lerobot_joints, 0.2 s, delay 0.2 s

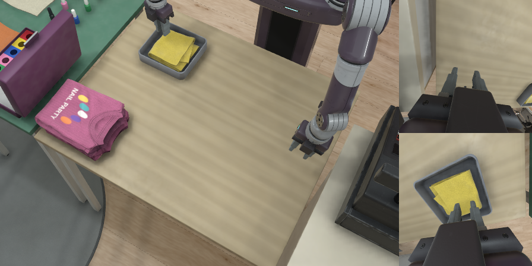R joints 49 14 86 76 24 9 -60, 221 -354 107, 0 9 -100, -22 -97 -9, 24. L joints 18 47 33 80 24 25 -39, 442 271 141, -1 -18 -98, 1 -98 18, 38. Torso joints 881. Base. Camera 1090 299 1300, -42 -24 -88, -50 87 0
{"right_j1.pos": 49.4, "right_j2.pos": 13.6, "right_j3.pos": 86.2, "right_j4.pos": 75.7, "right_j5.pos": 23.9, "right_j6.pos": 9.1, "right_j7.pos": -60.3, "right_grip.pos": 25, "left_j1.pos": 17.8, "left_j2.pos": 46.9, "left_j3.pos": 33.3, "left_j4.pos": 80.4, "left_j5.pos": 23.6, "left_j6.pos": 24.6, "left_j7.pos": -39.4, "left_grip.pos": 40, "t1.pos": 881.1, "forward.pos": 0.0, "left.pos": 0.0, "turn_left.pos": 0.0}

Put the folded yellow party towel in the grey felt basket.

{"right_j1.pos": 48.7, "right_j2.pos": 13.5, "right_j3.pos": 86.0, "right_j4.pos": 77.5, "right_j5.pos": 29.2, "right_j6.pos": 9.9, "right_j7.pos": -54.0, "right_grip.pos": 32, "left_j1.pos": 17.8, "left_j2.pos": 46.9, "left_j3.pos": 33.4, "left_j4.pos": 80.4, "left_j5.pos": 23.6, "left_j6.pos": 24.6, "left_j7.pos": -39.4, "left_grip.pos": 40, "t1.pos": 881.0, "forward.pos": 0.1, "left.pos": -0.1, "turn_left.pos": 0.0}
